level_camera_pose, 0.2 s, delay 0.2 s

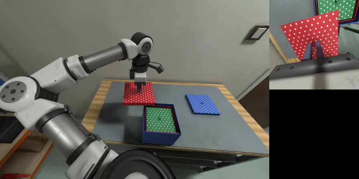R 22 342 359, -1 100 0, 0 0 -100, 12. Base. Camera 586, 0 69 72, 100 0 0
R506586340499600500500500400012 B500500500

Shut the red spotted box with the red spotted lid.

R523587320500600500494500400000
